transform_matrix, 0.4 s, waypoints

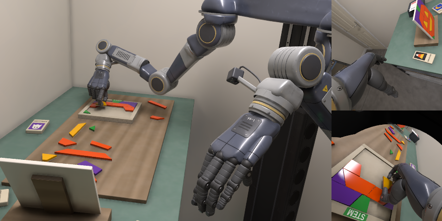R 302 -584 39, -2 3 -100, 69 72 1, 18, tips 17 24 107, 17 68 108, 6 45 63, -11 42 56, -22 42 51. L 517 277 198, 0 0 -100, -100 0 0, 96, tips 15 12 123, 21 -106 124, 4 -106 125, -13 -107 122, -28 -104 102. Base. Camera 911 596 517, -58 -73 -35, -80 60 7
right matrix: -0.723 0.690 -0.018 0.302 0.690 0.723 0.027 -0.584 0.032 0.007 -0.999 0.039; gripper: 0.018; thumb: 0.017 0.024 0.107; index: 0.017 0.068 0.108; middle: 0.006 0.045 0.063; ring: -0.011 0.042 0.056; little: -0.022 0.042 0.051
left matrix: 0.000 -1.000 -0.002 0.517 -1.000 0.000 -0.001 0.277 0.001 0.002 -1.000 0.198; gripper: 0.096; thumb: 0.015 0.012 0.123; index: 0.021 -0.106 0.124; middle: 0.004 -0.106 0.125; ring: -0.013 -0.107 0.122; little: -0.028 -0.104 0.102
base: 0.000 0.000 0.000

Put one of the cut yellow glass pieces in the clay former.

right matrix: -0.723 0.690 -0.018 0.302 0.690 0.723 0.026 -0.585 0.031 0.006 -1.000 0.032; gripper: 0.002; thumb: 0.017 0.030 0.105; index: 0.018 0.061 0.106; middle: 0.007 0.045 0.062; ring: -0.011 0.043 0.056; little: -0.022 0.042 0.050
left matrix: 0.000 -1.000 -0.001 0.517 -1.000 0.000 -0.002 0.277 0.002 0.001 -1.000 0.198
